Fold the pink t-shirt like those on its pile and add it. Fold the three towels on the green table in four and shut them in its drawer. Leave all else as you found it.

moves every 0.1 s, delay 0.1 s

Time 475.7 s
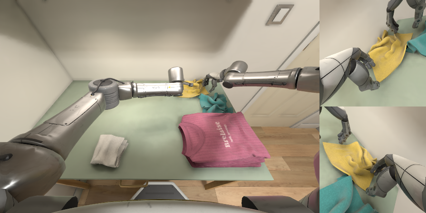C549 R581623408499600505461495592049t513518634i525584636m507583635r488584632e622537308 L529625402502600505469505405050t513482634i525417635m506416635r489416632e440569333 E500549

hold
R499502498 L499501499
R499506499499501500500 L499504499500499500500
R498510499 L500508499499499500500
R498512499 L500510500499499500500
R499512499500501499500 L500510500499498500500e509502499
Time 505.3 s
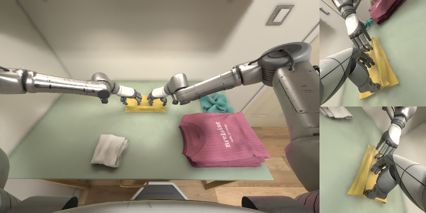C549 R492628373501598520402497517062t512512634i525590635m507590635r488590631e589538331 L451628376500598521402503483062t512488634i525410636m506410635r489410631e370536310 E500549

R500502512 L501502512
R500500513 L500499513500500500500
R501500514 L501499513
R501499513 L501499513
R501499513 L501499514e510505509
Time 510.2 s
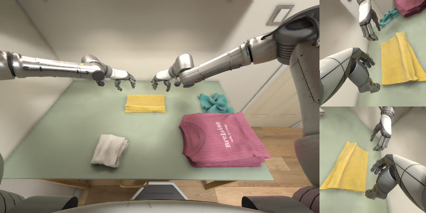C549 R498608388501598521406494533062t512512634i525590635m507590635r488590631e587518329 L443609391500598521409509459062t512488634i525410636m506410635r489410631e370526308 E500549

R494500498499499501500t501505500i500496500m500497500r500496500 L495497499500498498500e499499499
R487501497497497502500t501506500i500495500m500495500r500495500 L487496501500496495500
R478502495496494503500t501506500i500495500m500495500r500495500 L479495503500493493500
R472503493495493504500t501504500i500495500m500495500r500496500 L474495504499491491500
R469503494494492504500t500507500i500496500m500498500r500497500e415460501 L471493506499490489500
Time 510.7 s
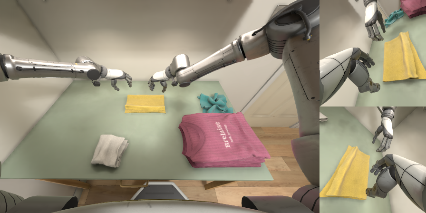C549 R489610387495599514404491527050t513518634i525584635m507584635r489585631e573511331 L435607393507598520415517451062t512488634i525410636m506410635r489410631e366527303 E500549

R468503495494492504500t500499500i500499500r500499500e415472499 L471494507499490488500
R467503495493491504500t500502500i500498500m500499500r500499500e440498501 L472495509499490488500
R468507493493491504500t500499500i500499500e463518506 L476495510499490489500
R469509493495493501500i500499500e472522506 L481496511500490493500
R467509493498495498500t500499500i500501500e473521504 L482496511501491496500
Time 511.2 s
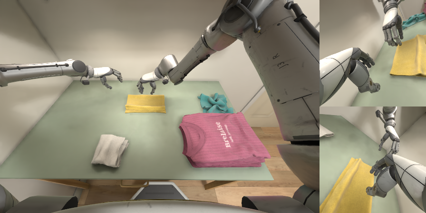C549 R472613384489599502402488513045t514520634i525581635m506582635r489583631e546508332 L422605398523595522430532436062t512488634i525410636m506410635r489410631e360534297 E500549

R465508494499496497500e471519501 L482497511502492497500
R465509495500496496500e469522501 L482497512503492498500
R466511496500496496500e468524500 L484497514503492498500
R468512498500496496500e468526498 L486497515503493498500
R471510498500497496500e470527498 L489498514503493498500
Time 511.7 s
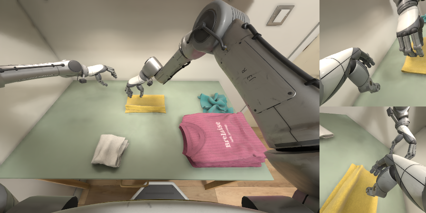C549 R455618382496600500400496506047t513519634i525582635m506582635r489583631e533516332 L414604405524593528440537429062t512488634i525410636m506410635r489410631e360534296 E500549

R474510498500497497500e473528497 L491498512503494499500
R480507498500498498500e479525498 L495498509502495499500
R487504498500498499500 L498498506
R494502499 L500498503501498500500
R499500499
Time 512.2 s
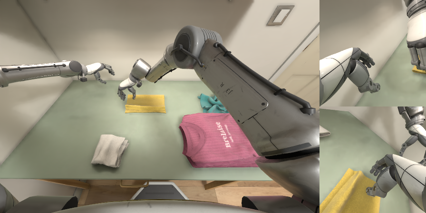C549 R444623382501600500400501501047t513519634i525582635m506582635r489583631e520527330 L409604411524591533448541425062t512488634i525410636m506410635r489410631e361534298 E500549

hold
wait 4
R502499499
hold
hold
hold
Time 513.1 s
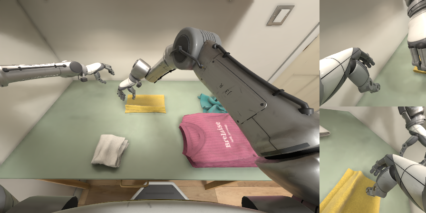C549 R444623382500600500400501502047t513519634i525582635m506582635r489583631e521527330 L409604411523591533448541425062t512488634i525410636m506410635r489410631e361534298 E500549

R501502499500500499500
R501506498e497512500
R500510498500500498500e497518501
R500512499500500497500e497521500
R500513499500500497500e496522499
R500512499501500498500e496519499
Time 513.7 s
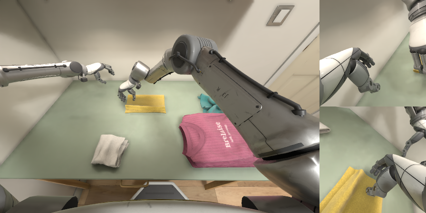C549 R444628382504600499400504501047t513519634i525582635m506582635r489583631e520533330 L409604411523591533448541425062t512488634i525410636m506410635r489410631e361534298 E500549

R501509498500500498500e497516499
R501505499e497514499
R501503498e498511499 L502499498
hold
hold
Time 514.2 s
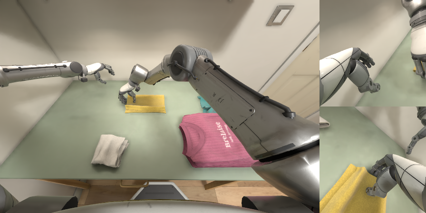C549 R444631382507600500400507502047t513519634i525582635m506582635r489583631e519537331 L409604411523591533448541425062t512488634i525410636m506410635r489410631e361534298 E500549

hold
R502501498t500501500i500499500m500498500r500498500
R504501498t501505500i500495500m500495500r500495500
R505501498r500495500e505508502
R505501498m500495500r500495500e505508502
R505500498t501504500i500495500m500495500r500495500e505507502
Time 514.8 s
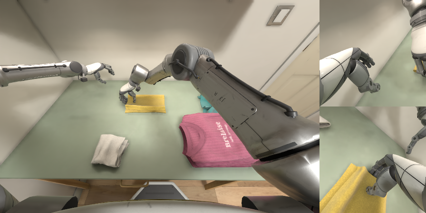C549 R445631382507600500400507502039t514522634i525579635m506577635r489578631e521537331 L409604411523591533448541425062t512488634i525410636m506410635r489410631e361534298 E500549

R505500498i500495500m500495500r500495500e505507502
R504501498t500503500i500495500m500495500r500495500e504508502
R504500498t500503501i500495500m500495500r500495500e504507502
R505500498i500495500m500495500r500495500e504507502
R505501498t500503501i500495500m500495500r500495500e503507502
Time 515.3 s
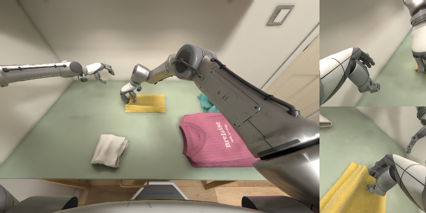C549 R446631382507600500400507501026t515528634i525571636m506570635r489570631e524538332 L409604411523591533448541425062t512488634i525410636m506410635r489410631e361534298 E500549

R504501498t501504500i500495500m500495500r500495500e503507502
R504501497500500500500t501504500i500494500m500495500r500495500e504509503
R505501497t501504500i500494500m500494500r500495500e505507503
R505501498t501504500i500494500m500494500r500494500e504508502
R505501498t501504500i500494499m500494499r500494500e503508502
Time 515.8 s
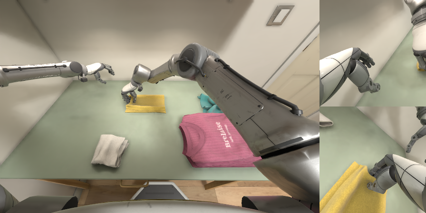C549 R448631382507600500400507501013t516534634i525563636m506563636r489562632e526538333 L409604411523591533448541425062t512488634i525410636m506410635r489410631e361534298 E500549

Rt501504500i500493499m500493499r500494500e504508501
R504501498t501504500i500494499m500493499r500494500
R505502498t501505500i499494500m500493499r500494500e504509501 Le501505503
Rt500501500i499494500m500498499r500495499e503510501
Ri499493499
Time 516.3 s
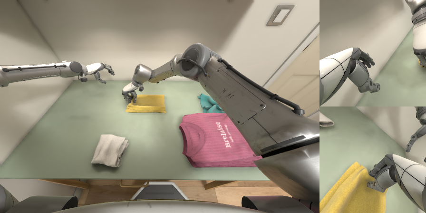C549 R449631382507600500400507502006t516536635i525558637m507560637r489553632e529539334 L409604411523591533448541425062t512488634i525410636m506410635r489410631e361534298 E500549

R503502498t501508498i499493498m500494498
Rt502522493i497487494m499490496
Rt504534486i495481491m499486494r500499500
Rt505537483i495479490m499486493
Rt505536483m499486493
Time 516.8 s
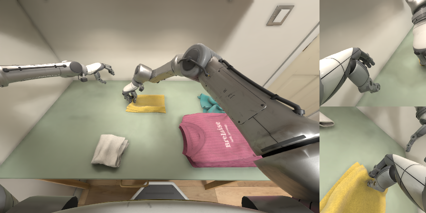C549 R449631382507600500400507502002t516538634i526554635m507559637r489552631e529539334 L409604411523591533448541425062t512488634i525410636m506410635r489410631e361534298 E500549

Rt505536483
Rt505536483m498485493
Rt505536483i496480490
Rt505536483
Rt505536483
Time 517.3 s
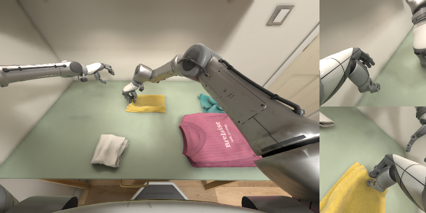C549 R449631382507600500400507501001t517539634i524555636m504557636r489552631e529539334 L409604411523591533448541425062t512488634i525410636m506410635r489410631e361534298 E500549

Rt505536483
Rt505536483
R502500498500501501500t505536483
R503498498500501502500t505536483
R504495498500500504500t505537483e512507504
R505492498500500505500t505536483i496479490e516507504
R506490499500500506500t505536483
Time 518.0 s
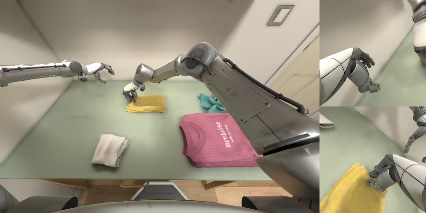C549 R450629382502600500400502502001t517539634i524555636m504557637r489552631e534539335 L409604411523591533448541425062t512488634i525410636m506410635r489410631e361534298 E500549

R505490499500500506500t505536483
R504492499500500504500t505536483
R503493499500500503500t505536483
Rt505536483
Rt505536483
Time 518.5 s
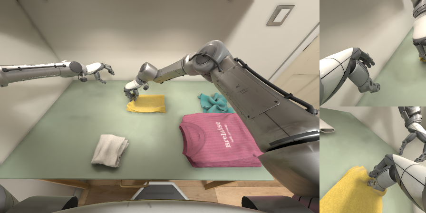C549 R451626382496600500400496502001t517539634i525555636m504557637r489552631e540538336 L409604411523591533448541425062t512488634i525410636m506410635r489410631e361534298 E500549

Rt505536483
Rt505536483
Rt505536483
R503496499500500502500t505536483
R506491499500500503500t505536483
R510488499500500505500t505536483
R513485498500500507500t505536483
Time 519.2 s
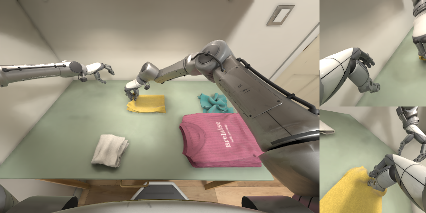C549 R452624382493600500400493502000t517539634i525555636m504557637r489552631e544538337 L409604411523591533448541425062t512488634i525410636m506410635r489410631e361534298 E500549

R517485499500500508500t505536483
R519485499500500509500t505536483m502486493
R521488499500500509500t505536483
R523490499500500509500t505536483
R524493499500500509500t505536483i494478490
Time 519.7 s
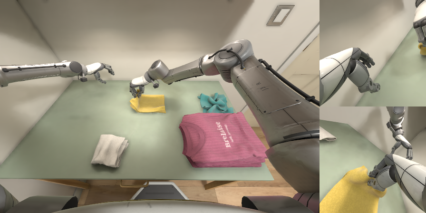C549 R460617382478598501402478502000t517540634i525555636m509558637r489552631e563540337 L409604411523591533448541425062t512488634i525410636m506410635r489410631e361534298 E500549

R525496499500500510500t505536483
R525499499500500509500t505536483m496484492
R526500499500499509500t505537483
R525500499500499508500t505537483m499484492
R525501499500500508500t505537483
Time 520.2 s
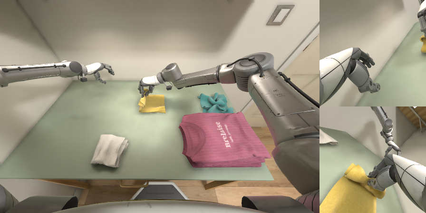C549 R471615382464593501407464502000t517540634i527554636m502555637r489551631e577548334 L409604411523591533448541425062t512488634i525410636m506410635r489410631e361534298 E500549

R524503498500500508500t505536482
R523507498499500508500t505537482i492478489m497486492
R522510499499500508500t505537482
R521512500500500507500t505537482m498485492
R518513499500500506500t505537482
